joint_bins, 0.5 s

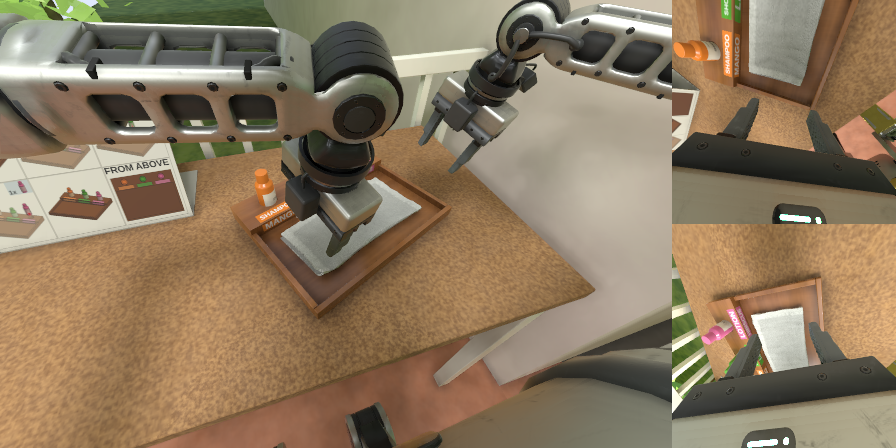R joints 105 74 -99 106 -88 77 -80, 459 -349 161, 27 10 -96, -89 -35 -29, 67. L joints 101 -4 -90 99 86 -96 33, 355 -81 162, 27 10 -96, -89 -34 -29, 68. Torso joints 363. Base. Head -19 48. Camera 115 -26 435, 64 -22 -74, -33 -95 0

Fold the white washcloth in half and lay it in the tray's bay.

131 123 130 121 131 137 126 163 129 132 133 128 133 126 124 164 128 128 128 128 128 128
